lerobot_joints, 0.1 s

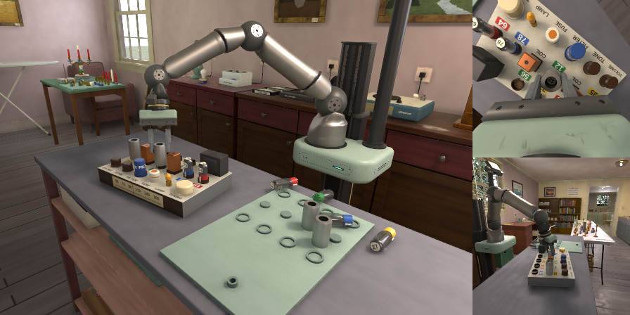R joints 47 49 32 73 -7 59 105, 635 -250 116, 19 25 -95, 79 -61 0, 38. Torso joints 476. Base. Camera 1120 555 460, -67 -65 -37, -70 71 2
{"j1.pos": 47.1, "j2.pos": 49.2, "j3.pos": 31.9, "j4.pos": 73.2, "j5.pos": -6.6, "j6.pos": 58.5, "j7.pos": 105.4, "grip.pos": 34, "t1.pos": 475.8, "forward.pos": 0.0, "left.pos": 0.0, "turn_left.pos": 0.0}

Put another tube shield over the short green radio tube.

{"j1.pos": 47.2, "j2.pos": 50.0, "j3.pos": 32.1, "j4.pos": 73.6, "j5.pos": -7.3, "j6.pos": 57.5, "j7.pos": 105.5, "grip.pos": 0, "t1.pos": 475.4, "forward.pos": 0.0, "left.pos": 0.1, "turn_left.pos": 0.0}
